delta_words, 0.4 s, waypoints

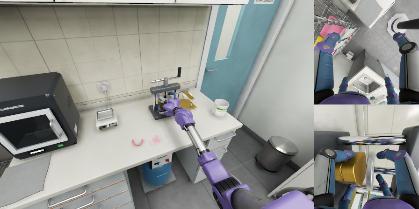R 56 560 817, -37 18 91, 63 -67 39, 101, tips 0 -62 178, 54 0 179, 0 59 179, -63 13 178. L -763 182 74, 0 100 0, 94 0 34, 195, tips 0 110 179, 110 0 179, 0 -110 179, -110 0 179. Camera 665, 0 59 81, 100 0 0

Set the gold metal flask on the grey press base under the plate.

R left 2 down 1 tipaway 1 tipright 2 close 15t500527492i500500500m500500500r536479490 L near 1 tipaway 0
